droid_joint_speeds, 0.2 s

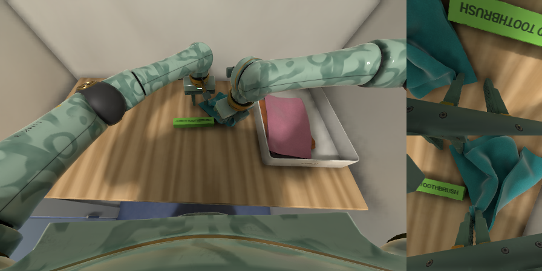R joints 102 34 -104 118 95 -84 87, 464 -91 79, 23 11 -97, 43 -90 0, 6. L joints 82 -1 -78 54 96 -104 -93, 596 -1 22, 8 1 -100, -3 100 0, 36. Torso joints 267. Base. Camera 163 -2 484, 50 -2 -87, -3 -100 0

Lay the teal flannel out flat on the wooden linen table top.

[0.00, -0.01, 0.00, 0.00, 0.00, 0.00, 0.00, 0.96, 0.01, -0.11, 0.00, -0.12, -0.02, 0.01, -0.01, 0.67, 0.000, 0.000, 0.000, 0.00]
